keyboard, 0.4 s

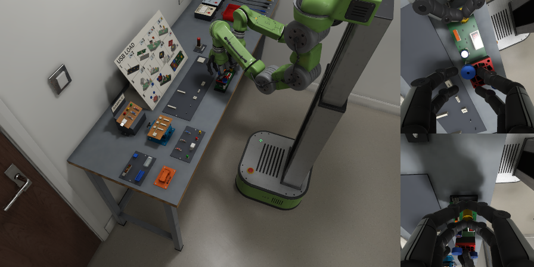R 161 1093 1227, -15 94 -32, 92 1 -40, 0, tips 18 -7 146, 18 6 146, -18 6 145, -18 -8 145. L 81 1064 1130, 1 100 0, 68 0 -74, 30, tips 19 23 146, 18 -23 147, -18 -23 147, -18 22 146. Base. Camera 1997, 0 81 58, 100 1 0

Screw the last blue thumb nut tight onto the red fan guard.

L> d2 s2 q8 x12 thumb 0 -6 0 index 0 7 1 middle 0 7 0 ring 0 -6 0
